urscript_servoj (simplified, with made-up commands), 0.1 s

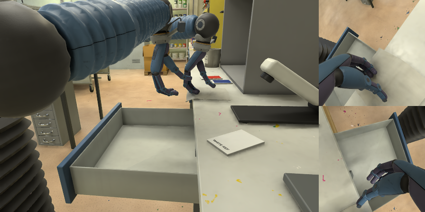R joints 103 7 -81 89 -92 96 58, 735 206 939, 62 27 -74, -67 -30 -67, 52, tips 15 8 144, 23 75 142, 6 75 142, -10 76 137. L joints 108 47 -94 86 101 -102 -152, 827 351 888, 42 -9 -90, 88 -18 43, 53, tips 15 -8 144, 23 -75 142, 6 -76 142, -10 -76 137. Torso joints 224. Camera 748 -465 1111, -12 93 -35, 99 12 -3
right: servoj([1.7895, 0.1230, -1.4209, 1.5581, -1.6015, 1.6787, 1.0141])
right: rq_move(141)
right: set_thumb([0.015, 0.008, 0.144])
right: set_index([0.023, 0.075, 0.142])
right: set_middle([0.006, 0.075, 0.142])
right: set_ring([-0.010, 0.076, 0.137])
left: servoj([1.8783, 0.8251, -1.6487, 1.5022, 1.7558, -1.7847, -2.6588])
left: rq_move(139)
left: set_thumb([0.015, -0.008, 0.144])
left: set_index([0.023, -0.075, 0.142])
left: set_middle([0.006, -0.076, 0.142])
left: set_ring([-0.010, -0.076, 0.137])
set_torso([0.224])

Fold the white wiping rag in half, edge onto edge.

right: servoj([1.7724, 0.0984, -1.4407, 1.5485, -1.6463, 1.6403, 1.0251])
left: servoj([1.8885, 0.8622, -1.6313, 1.5490, 1.7435, -1.7717, -2.6445])
left: rq_move(126)
left: set_index([0.024, -0.082, 0.144])
left: set_middle([0.006, -0.080, 0.144])
